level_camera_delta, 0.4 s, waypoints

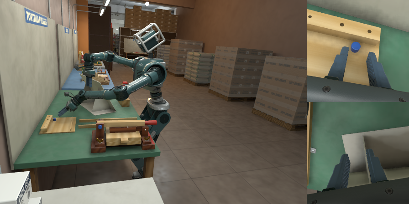R -469 354 1495, 0 100 0, -72 0 70, 30. L -611 528 1299, -72 65 -23, -32 -1 95, 32. Base. Camera 1387, 2 29 96, 100 -8 0

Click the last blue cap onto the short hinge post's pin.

R500500500 L466538485500502500500 B500500500
